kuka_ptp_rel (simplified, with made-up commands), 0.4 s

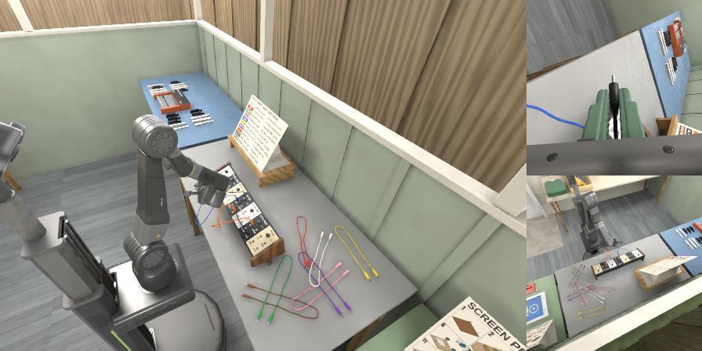R joints -16 25 113 79 64 -25, 328 268 168, -9 89 -44, 26 45 85, 10. Torso joints 461. Base. Camera 164 -660 1012, 37 66 -65, 88 -47 2

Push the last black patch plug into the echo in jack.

PTP_REL {A1 7.55, A2 -2.71, A3 -2.97, A4 -15.61, A5 8.73, A6 -22.17}
GRIP(0.3)
